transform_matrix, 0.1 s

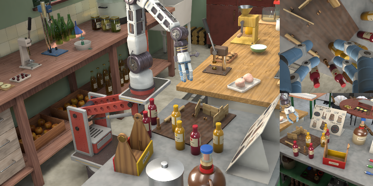R 678 -132 267, 24 -21 -95, 59 -74 31, 38, tips 18 -32 147, 18 22 147, -18 22 147, -18 -22 147. Base. Camera 1475 -1805 1110, -50 75 -44, 85 52 -8
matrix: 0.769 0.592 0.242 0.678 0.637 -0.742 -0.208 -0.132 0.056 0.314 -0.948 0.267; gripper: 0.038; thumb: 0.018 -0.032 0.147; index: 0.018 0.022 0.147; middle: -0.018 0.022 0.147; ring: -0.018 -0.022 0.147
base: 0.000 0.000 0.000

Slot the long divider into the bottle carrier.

matrix: 0.725 0.652 0.222 0.698 0.689 -0.697 -0.200 -0.129 0.024 0.298 -0.954 0.257; gripper: 0.023; thumb: 0.018 -0.021 0.146; index: 0.018 0.017 0.146; middle: -0.018 0.017 0.146; ring: -0.018 -0.017 0.146
